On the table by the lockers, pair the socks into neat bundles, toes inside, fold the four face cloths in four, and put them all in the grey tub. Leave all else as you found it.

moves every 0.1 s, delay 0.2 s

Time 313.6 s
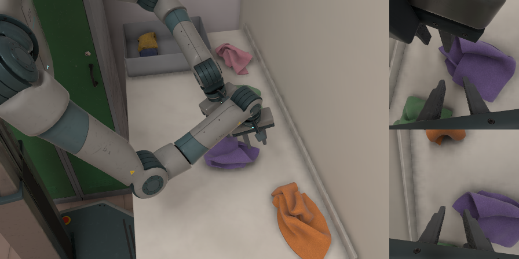C547 R548739456524594524404527490041e463696395 L530741472534594497421527444039e463645540

R503525504498499505500 L504521502495502512500
R503532504497499506500 L503526502493503514500
R502532503496498506500 L501526501493503513500
R500528502497499505500 L500521499495502509500
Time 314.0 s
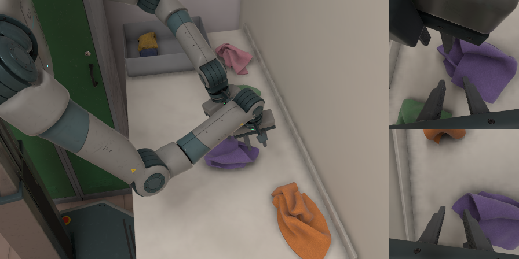C547 R549744457521595523403524490041e464694396 L531744472527596495419520445039e464646537

R499517501498499503500 L499513499497501506500
hold
L498502500
hold
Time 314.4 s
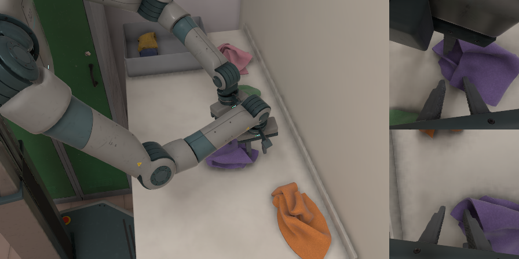C547 R550753458514597520402517488041e467692399 L532752472514598488416506446039e464650532

hold
hold
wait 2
R498500499500500499493 L498500500501500499494
R496500499 L497500499
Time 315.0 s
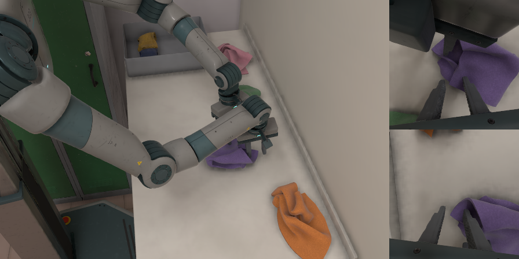C547 R550754458514597520402517487040e468691400 L531752472513598488416505446039e464650531

R495501499500500500488 L496500499500500499493
R494501499 L495501498500500500500
R494500499500500500493 L494501498500500500494
R493500499 L493500497
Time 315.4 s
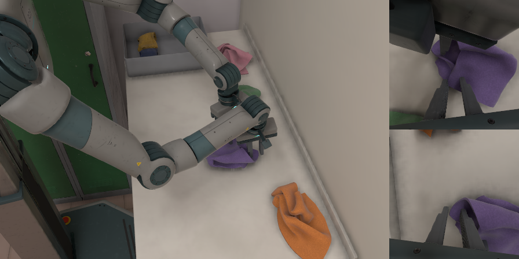C547 R549754458514597520402517487027e467692399 L531752472514598488416505446026e464650532

R494500499500500499494 L493500497500500500493
R494501499 L493501497
R494501499500500500493 L494501497500500500494
R493501499500500500493 L494501497501500500494
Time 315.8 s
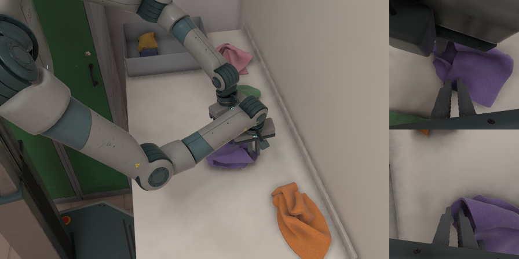C547 R548754458514597520402517487014e466693399 L530752471514598488416505446013e463650532

R494500499500500500495 L495500498501500500495
R496501499 L495501498
hold
hold
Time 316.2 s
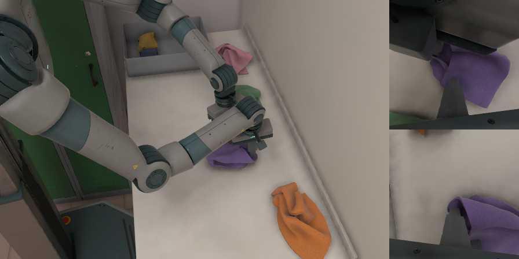C547 R546754458515597520402517487000e464694398 L528752470513598488416505446000e463651532

hold
hold
R499497500498500502500 L499497500
R500493500496500504511 L499494500500500500511
R501489501494500506500 L500489502
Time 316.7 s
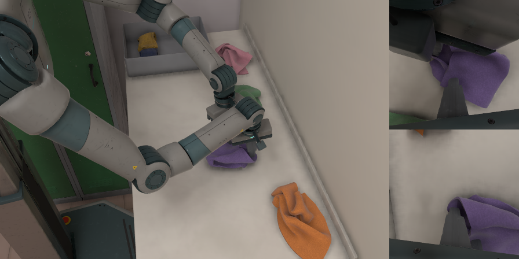C547 R546754458515597520402517487000e464694398 L528752470514598488416505446000e463651532

R503488501493499508524 L500486504500500499513
R504489501492499508500 L501485507
R505491501493499508506 L500486510500500500506
R504494501494499507500 L500489510
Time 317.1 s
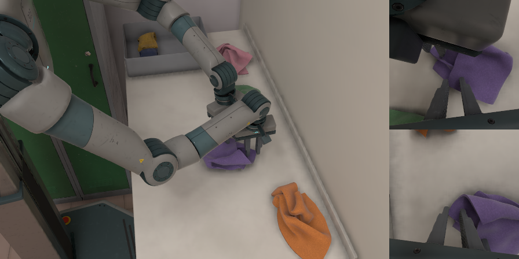C547 R547752458506599513401508486024e471689403 L528749471514598488416506446024e463649535

R503495500496499505500 L499492509
R501497500497499503500
hold
hold
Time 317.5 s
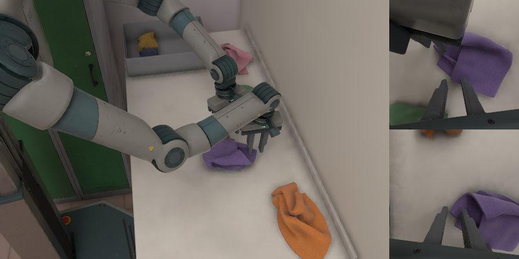C547 R548750458499600507401501485030e476684406 L529746474514598488416505446030e463647537

hold
L499499500
hold
R499500499500499501500
R499502499499497503500
R498505499497494506503
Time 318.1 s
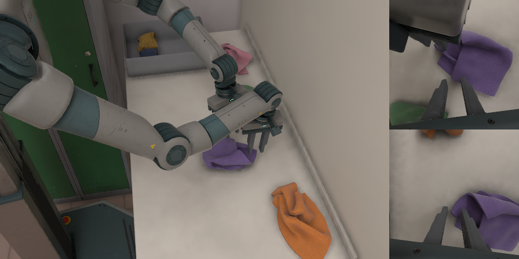C547 R548750458498600506401499484030e477682407 L529746474513598488416505446030e463647538

R498509500496491508500
R498511500496490509500
R497511500496491507500
R497507499497494505500
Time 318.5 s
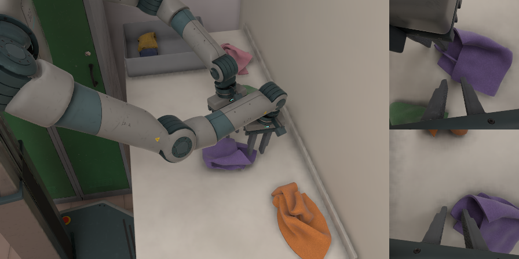C547 R548753458491600503403492477033e481678410 L529746474513598488416505446030e463647538

R497503499498497502500
R498500499
hold
hold
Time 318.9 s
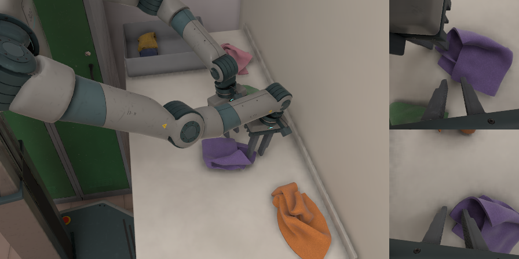C547 R548755458485599499405486471033e486671415 L529746475513598488416505446030e463647538

hold
hold
hold
R497498499
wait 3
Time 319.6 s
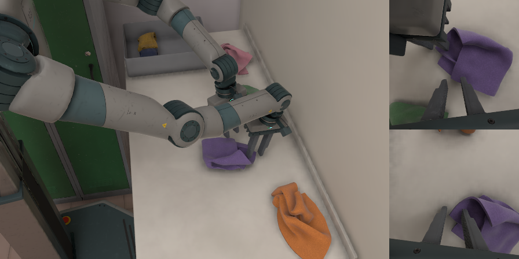C547 R548755458485599499405486471033e486671416 L529746474513598488416505446030e463647538

hold
R498499499
R498500499
R497500499500500500493
R496500499
R494499498500500500486
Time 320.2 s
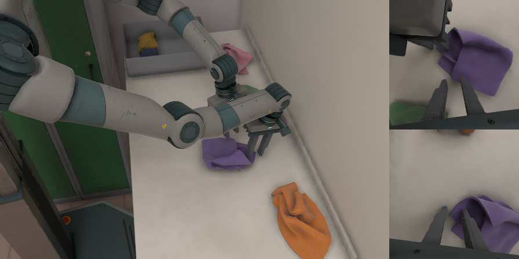C547 R548756458485599499405486471033e485671415 L529746474513598488416505446030e463647538

R494500497
R493500497500500500494
R494500498
R494500498500500500494
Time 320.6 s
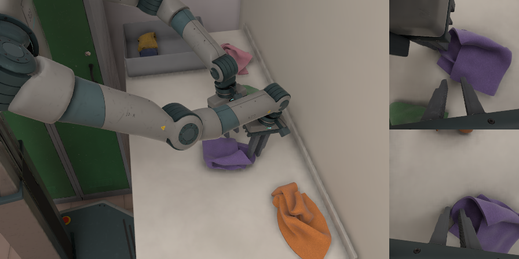C547 R547756458485599499405485471019e484672415 L529746474513598488416505446030e463647538

R493499497500500500494
R493500497500500500495
hold
hold
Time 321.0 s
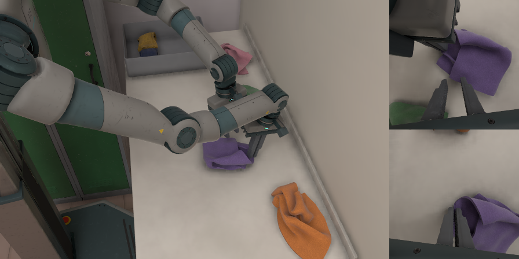C547 R545755457485599499405486471005e483674413 L529746474513598488416505446030e463647538

hold
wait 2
R499496499502500497500
R499491499504500494500
R499484499507500490500
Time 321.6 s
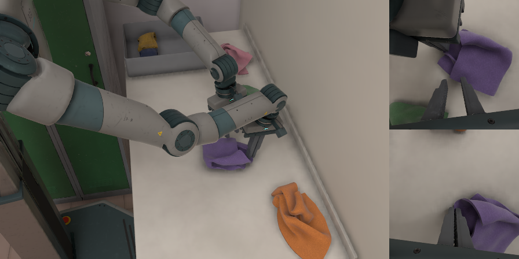C547 R544755457485599499405485471003e482676413 L529746474513598488416505446030e463647538

R498477499510500487500
R497472498512500486500
R496470496512501485500
R496471496512502486500
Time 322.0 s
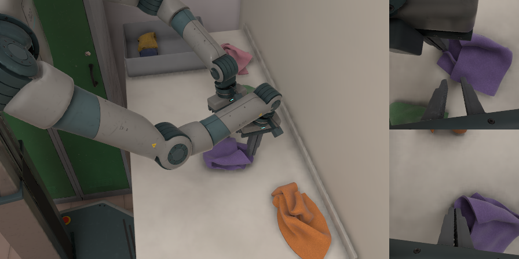C547 R544752457495600505404496471003e476683406 L529746474513598488416505446030e463647538

R495474496511502487500
R496478496509502490500
R496483496506501492500
hold
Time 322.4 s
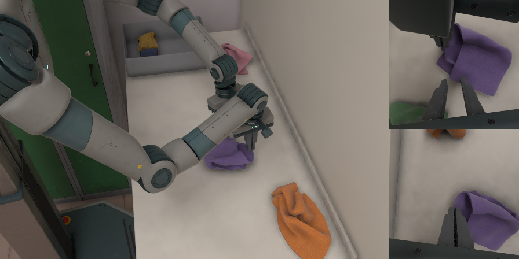C547 R543742456511598518405516473003e467693395 L529746474513598488416505446030e463647538

hold
R499497500501500499500
R499498500
hold
